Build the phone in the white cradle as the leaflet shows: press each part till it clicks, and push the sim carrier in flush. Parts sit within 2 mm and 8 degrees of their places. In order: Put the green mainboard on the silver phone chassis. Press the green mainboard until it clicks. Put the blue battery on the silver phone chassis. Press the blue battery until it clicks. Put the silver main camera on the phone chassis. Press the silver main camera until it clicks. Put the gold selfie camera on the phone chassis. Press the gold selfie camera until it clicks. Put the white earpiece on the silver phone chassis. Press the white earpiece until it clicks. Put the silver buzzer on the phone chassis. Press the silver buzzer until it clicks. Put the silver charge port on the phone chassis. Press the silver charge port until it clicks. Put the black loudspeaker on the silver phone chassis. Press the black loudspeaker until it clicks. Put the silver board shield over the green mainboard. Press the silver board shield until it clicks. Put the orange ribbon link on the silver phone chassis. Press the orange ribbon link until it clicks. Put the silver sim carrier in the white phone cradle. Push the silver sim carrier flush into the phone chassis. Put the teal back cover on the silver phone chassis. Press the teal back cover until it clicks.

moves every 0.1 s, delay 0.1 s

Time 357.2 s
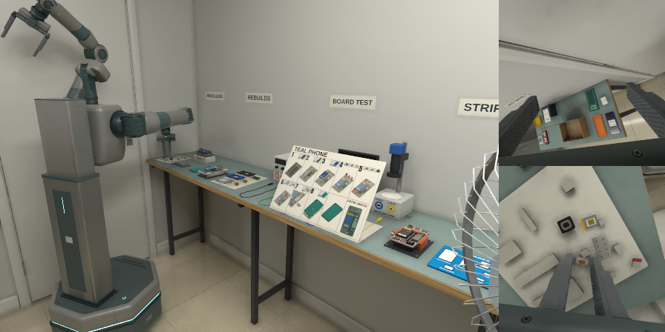C515 R351629786500600500402500479026e401545718 L215454649434575505569559542128e281455707

hold
R500499499500500500497
hold
R500499499500500500497
hold
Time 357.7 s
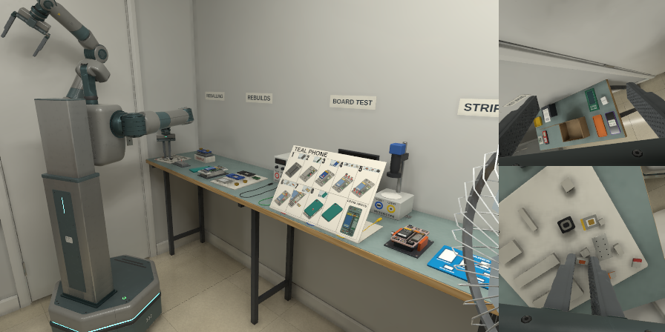C515 R351629786500600500402500479018e401545718 L215454649434575505569559542128e281455707

R500499499500500500497
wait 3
R501498500
R502498502
R502499502
R502499502500500500508
R501500501
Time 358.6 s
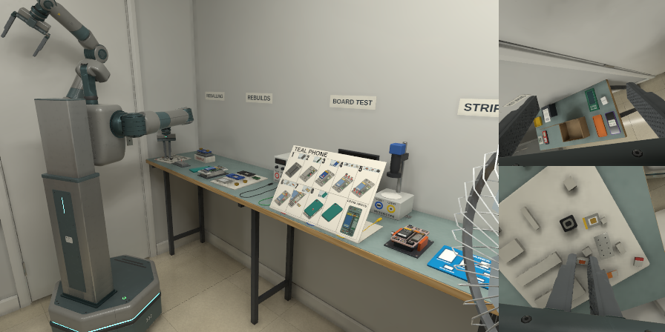C515 R352629787500600500402500479025e400545718 L215454649434575505569559542128e281455707

hold
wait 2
R500500499500501500500
R500501499500502500497
R500501499500503500500
R499500499501502500497
